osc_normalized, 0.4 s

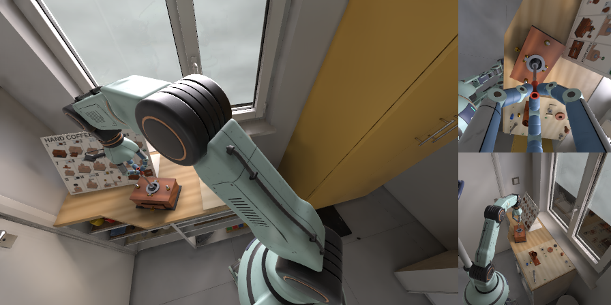R 494 317 248, -2 -3 -100, 82 -57 0, 8, tips 0 -11 146, 11 6 146, -11 6 146. Base. Camera 37 173 733, 57 -31 -76, -48 -88 0

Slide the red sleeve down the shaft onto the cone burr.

[0.003, 0.000, -0.212, -0.008, -0.003, 0.002, 1.00, 0.000, 0.000, 0.000, 0.000, 0.000, 0.000, 0.000, 0.000, 0.000, 0.000, 0.000, 0.000]
